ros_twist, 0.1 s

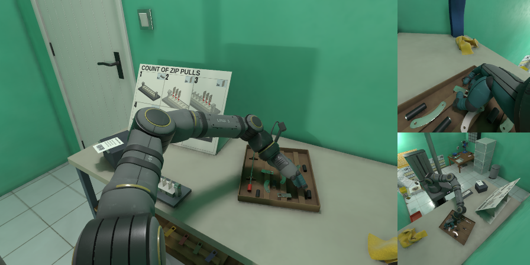R 570 -113 18, 44 -41 -80, -69 -72 -1, 12, tips 14 22 91, 14 56 92, 5 37 62. Base. Camera -45 -219 507, 70 53 -48, 58 -81 -5

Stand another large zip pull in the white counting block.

twist: {linear: {x: 0.000, y: 0.003, z: -0.025}, angular: {x: -0.03, y: 0.03, z: 0.00}}
gripper: {position: 0.012}
thumb: {thumb_x: 0.000, thumb_y: 0.000, thumb_z: 0.000}
index: {index_x: 0.000, index_y: 0.000, index_z: 0.000}
middle: {middle_x: 0.000, middle_y: 0.000, middle_z: 0.000}
cmd_vel: {linear: {x: 0.000, y: 0.000}, angular: {z: 0.00}}
